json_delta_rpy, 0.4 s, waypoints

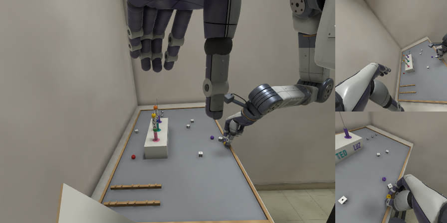R 292 -209 30, 31 16 -94, 3 -99 -16, 2, tips 16 37 125, 15 63 126, 6 44 74, -10 40 66, -22 39 59. L 478 151 364, 11 -23 -97, -40 88 -26, 96, tips 15 12 123, 21 -106 124, 4 -106 125, -13 -107 122, -28 -104 102. Base. Camera 493 349 408, 3 -92 -39, -100 -1 -7

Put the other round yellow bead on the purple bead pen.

{"right": {"position": {"x": 1.0, "y": 2.3, "z": 9.0}, "rotation": {"roll": 0.4, "pitch": 0.1, "yaw": 0.2}, "grip": 0.01, "thumb": {"thumb_x": -0.2, "thumb_y": 6.0, "thumb_z": -2.9}, "index": {"index_x": 0.2, "index_y": -7.4, "index_z": -3.1}, "middle": {"middle_x": 0.0, "middle_y": 0.2, "middle_z": -4.0}, "ring": {"ring_x": 0.0, "ring_y": 0.0, "ring_z": -4.2}, "little": {"little_x": 1.0, "little_y": 0.0, "little_z": -3.0}}, "left": {"position": {"x": 1.5, "y": 0.3, "z": 0.0}, "rotation": {"roll": 0.0, "pitch": 0.1, "yaw": 0.0}}, "base": {"forward": 0.0, "left": 0.7, "turn_left": 0.0}}
